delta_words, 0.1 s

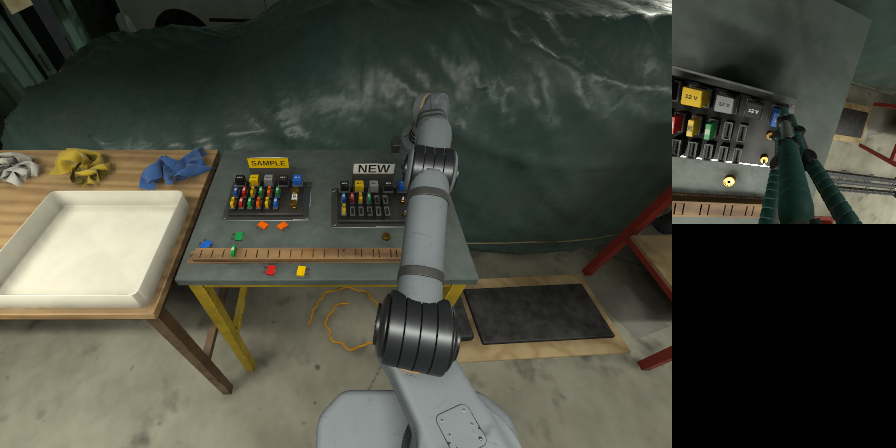R 224 666 794, 0 94 34, 50 -29 81, 2. Base. Head 0 49. Camera 758, 0 75 66, 100 0 0

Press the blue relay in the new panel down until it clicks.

R left 1 away 2 tipaway 0 close 1 B500500500
